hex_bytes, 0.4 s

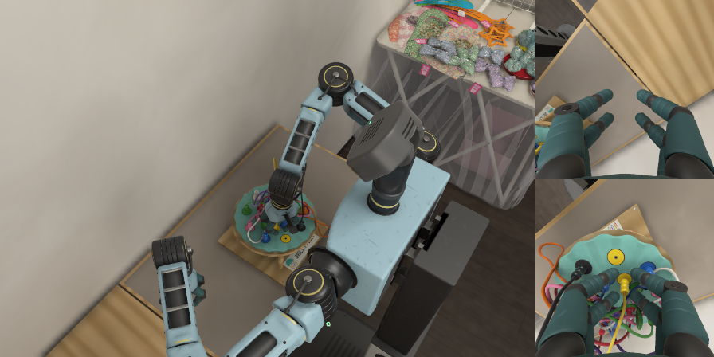R 36 1196 760, -4 100 8, -92 -1 -40, 14, tips 19 -15 131, 19 15 131, -19 16 132, -19 -15 131. L -201 1130 507, 0 100 0, -98 0 -19, 30, tips 18 23 131, 19 -23 131, -19 -23 131, -19 23 131. Base. Camera 1360, 0 79 61, 100 0 0

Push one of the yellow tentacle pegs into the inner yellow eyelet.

7F67FF80380C8047FEEE880084E8008007BE8018007B57FF80083E7FF800800800800800800BC0800800800800800800800800800800800800800800800
